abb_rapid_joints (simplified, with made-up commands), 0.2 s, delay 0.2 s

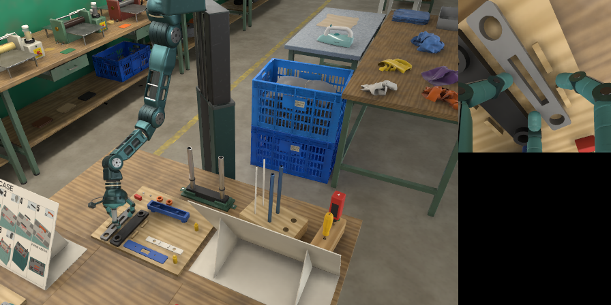R joints -35 19 59 30 -47 131, 427 295 38, 0 1 -100, -35 -94 -1, 61, tips 0 -39 153, 33 19 153, -33 19 153. Torso joints 733. Base. Camera 431 1498 1166, -31 -75 -59, -92 39 -2
MoveAbsJ [-35.2,19.2,58.8,30.1,-47.3,130.9], v10, fine, tool0;
g_MoveTo 61.0;
Set_thumb [0.0,-39.3,152.6];
Set_index [33.3,19.2,152.7];
Set_middle [-33.4,19.3,152.7];
Set_torso [733.4];
Set_base [0.0,0.0,0.0];

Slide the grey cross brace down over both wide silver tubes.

MoveAbsJ [-35.9,19.1,59.0,29.5,-47.0,131.9], v20, fine, tool0;
g_MoveTo 60.9;
Set_thumb [0.0,-39.3,152.7];
Set_index [33.5,19.2,152.7];
Set_middle [-32.7,18.8,152.7];
Set_base [-0.1,0.0,0.0];
